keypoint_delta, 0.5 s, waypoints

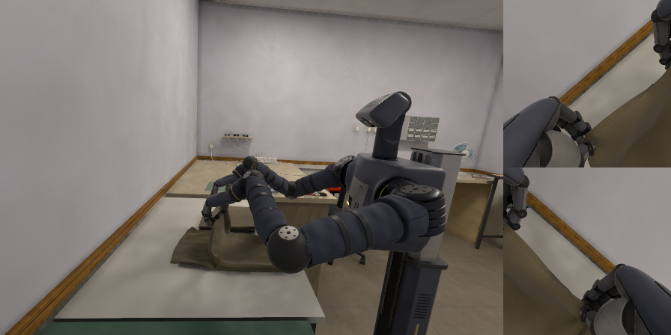R -120 364 977, -17 98 -12, -94 -20 -27, 0, tips 16 50 120, 18 62 127, 3 53 124, -13 50 122, -28 51 110. L -114 364 794, -18 98 12, 97 19 -17, 0, tips 16 -48 120, 20 -62 126, 4 -57 125, -13 -52 122, -28 -54 109. Base. Camera 532, 1 20 98, 100 -6 0

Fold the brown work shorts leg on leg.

R571495509483496494484493494t503523487i501472489m501493496r500499500l501499500 L572495501480496504481493504t503477487i500523491m501510495r500501500l500500500 B500500500
